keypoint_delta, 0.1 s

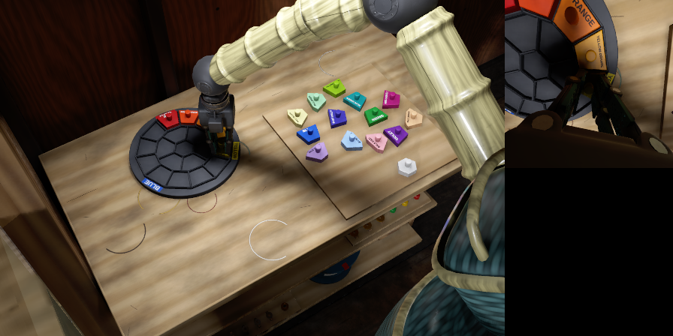R -118 1137 901, 0 100 0, 100 0 -4, 22. Base. Camera 1188, -3 81 58, 100 4 0

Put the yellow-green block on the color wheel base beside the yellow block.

R501476501500501500500501500 B500500500
